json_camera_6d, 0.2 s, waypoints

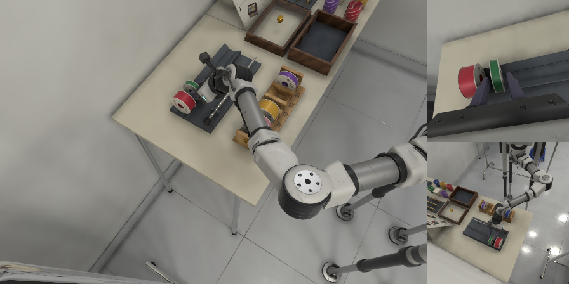R -54 -175 1007, -53 0 85, 55 -76 35, 37. Camera 894, -5 -44 -90
{"arm": {"position": [-0.054, -0.175, 1.007], "rotation": [-0.641, -0.651, -0.407, 0.551, -0.759, 0.346], "gripper": 0.037}}

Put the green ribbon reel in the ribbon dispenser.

{"arm": {"position": [-0.054, -0.175, 1.007], "rotation": [-0.644, -0.646, -0.409, 0.551, -0.763, 0.338], "gripper": 0.000}}
